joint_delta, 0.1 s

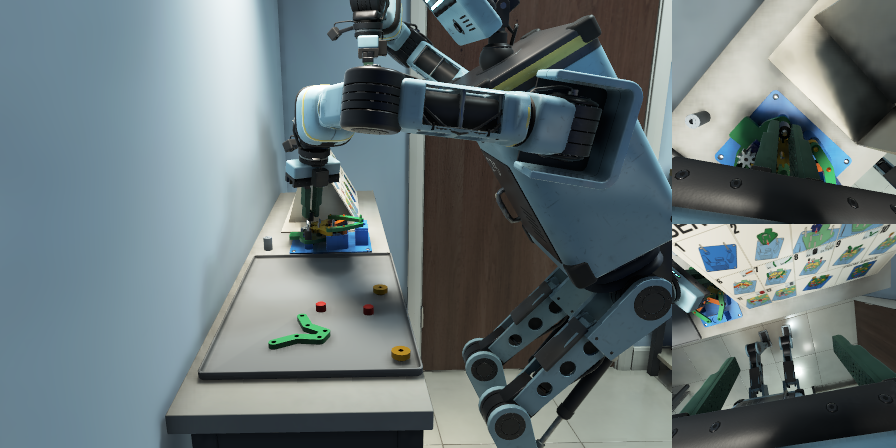R joints 159 40 -88 107 -53 105 -107, 398 -170 1145, 0 0 -100, 0 -100 0, 110. L joints 131 18 -103 93 96 -68 17, 532 9 885, 11 -18 -98, -84 -53 0, 13. Torso joints 355. Base. Camera 406 1185 1181, 6 -96 -27, -100 -5 -3

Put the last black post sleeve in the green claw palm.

L495500498500494504501487 B500500500
